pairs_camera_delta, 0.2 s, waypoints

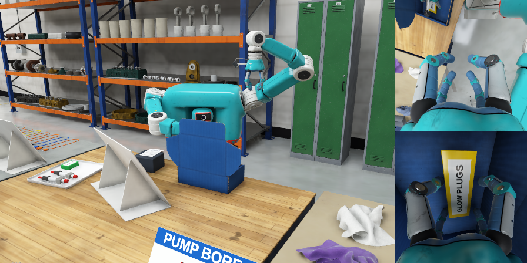R 67 217 1578, -3 100 9, -97 -1 -25, 82, tips 0 -48 123, 48 0 123, 0 47 123, -48 0 123. L 258 -200 1575, 2 96 27, -56 -21 80, 36, tips 0 25 123, 25 0 123, 0 -24 123, -24 0 123. Base. Camera 1454, -2 -96 -26

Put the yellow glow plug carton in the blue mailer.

R: position x=+0 y=-6 z=-1 rotation rx=-10.4 ry=-1.5 rz=+6.4 grip=+1 thumb thumb_x=+0 thumb_y=-1 thumb_z=+0 index index_x=+0 index_y=+0 index_z=+0 middle middle_x=+0 middle_y=+0 middle_z=+0 ring ring_x=+0 ring_y=+0 ring_z=+0 | L: position x=+0 y=+0 z=+0 grip=+1 index index_x=-1 index_y=+0 index_z=+0 middle middle_x=+0 middle_y=+0 middle_z=+0 ring ring_x=+0 ring_y=+0 ring_z=+0 | base forward=+0 left=+0 turn_left=+0.0
